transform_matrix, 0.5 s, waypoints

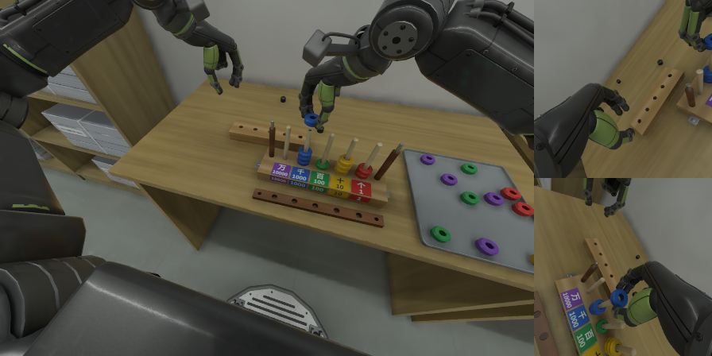R 474 31 979, 2 2 -100, 79 62 3, 29, tips 15 25 124, 24 69 125, 7 68 125, -10 43 56, -22 42 51. L 516 253 1001, 2 -2 -100, -91 42 -3, 32, tips 15 -23 124, 24 -70 125, 6 -71 126, -10 -40 66, -21 -40 59. Base. Camera 95 23 1224, 60 18 -78, 29 -96 0
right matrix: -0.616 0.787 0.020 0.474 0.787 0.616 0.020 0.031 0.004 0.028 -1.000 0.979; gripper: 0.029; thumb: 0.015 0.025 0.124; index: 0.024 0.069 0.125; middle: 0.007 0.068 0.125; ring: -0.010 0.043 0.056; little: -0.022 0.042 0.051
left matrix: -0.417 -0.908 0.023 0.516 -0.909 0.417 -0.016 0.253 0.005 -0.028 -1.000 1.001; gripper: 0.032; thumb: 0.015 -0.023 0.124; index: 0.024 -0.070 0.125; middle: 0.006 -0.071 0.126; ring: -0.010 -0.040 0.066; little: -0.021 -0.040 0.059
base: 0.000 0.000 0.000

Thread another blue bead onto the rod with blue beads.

right matrix: -0.616 0.787 0.020 0.474 0.787 0.616 0.020 0.030 0.003 0.028 -1.000 0.925; gripper: 0.014; thumb: 0.015 0.038 0.121; index: 0.023 0.063 0.124; middle: 0.006 0.062 0.123; little: -0.021 0.041 0.051
left matrix: -0.418 -0.908 0.023 0.516 -0.909 0.417 -0.016 0.253 0.005 -0.028 -1.000 1.001; index: 0.024 -0.071 0.125
